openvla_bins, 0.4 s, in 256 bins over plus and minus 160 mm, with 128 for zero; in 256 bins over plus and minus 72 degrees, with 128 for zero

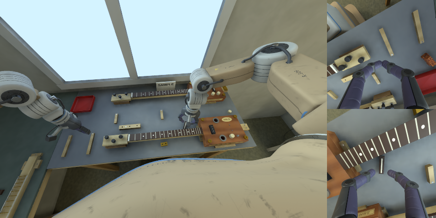R 137 76 644, 0 54 84, -94 -28 18, 28, tips 0 -23 146, 0 22 147. L -387 113 541, 0 54 84, -96 -25 16, 0, tips 0 9 145, 0 -5 146. Base. Head -14 57. Camera 644, 0 -54 -84

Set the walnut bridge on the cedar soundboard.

128 129 130 128 128 128 57 128 128 128 128 128 128 128 128 128 128 128 128 0 128 128 128 128 128 128 128 128 128 128 128
